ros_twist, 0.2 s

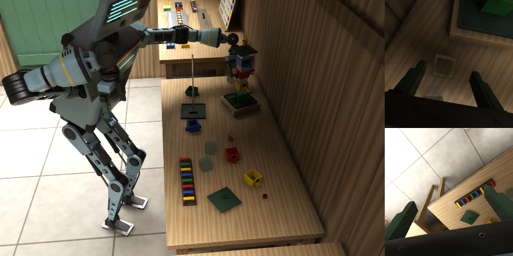R 320 -384 1199, 0 0 -100, 0 100 0, 110. L 575 572 864, 30 -35 -89, -76 -66 0, 72. Base. Camera 965 -1355 1968, -26 74 -61, 95 33 -1

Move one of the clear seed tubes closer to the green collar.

right_twist: {linear: {x: 0.000, y: 0.000, z: 0.000}, angular: {x: 0.00, y: 0.00, z: 0.00}}
right_gripper: {position: 0.110}
left_twist: {linear: {x: -0.001, y: 0.000, z: -0.049}, angular: {x: 0.00, y: 0.00, z: 0.00}}
left_gripper: {position: 0.072}
cmd_vel: {linear: {x: 0.000, y: 0.000}, angular: {z: 0.00}}
